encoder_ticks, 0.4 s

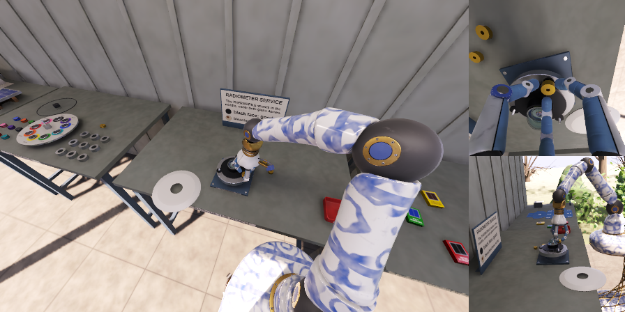R joints 10 29 54 108 -28 51 -80, 435 250 92, 5 9 -99, -71 70 3, 31, tips 0 -23 147, 21 12 146, -20 11 146. Torso joints 500. Base. Head 17 48. Camera 16 173 672, 64 19 -74, 29 -96 0
2162,2383,2659,3279,1734,2623,1143,31,0,-23,147,21,12,146,-20,11,146,500,0,0,2048,2237,2595

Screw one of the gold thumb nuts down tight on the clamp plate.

2220,2431,2748,3286,1650,2640,791,31,0,-23,147,21,12,147,-21,12,146,500,0,0,2048,2235,2595
